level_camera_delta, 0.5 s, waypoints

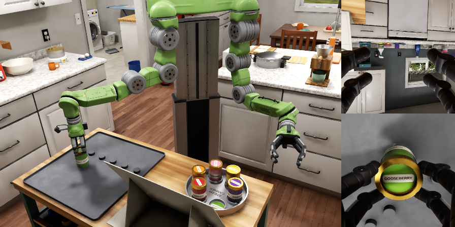R -466 784 1178, 0 100 0, -28 0 96, 43, tips 20 -28 146, 18 31 146, -18 27 146, -18 -25 145. L 423 719 955, -26 34 -90, 96 0 -28, 68, tips 19 42 146, 18 -42 147, -18 -42 147, -18 42 147. Base. Camera 883, -2 46 89, 100 5 0

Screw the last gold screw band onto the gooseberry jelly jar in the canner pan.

R500507499500591500485t498531487i503456480m503462482r503535484 L500500500500500500499t500500500i500500500m500500500r500500500 B500500500
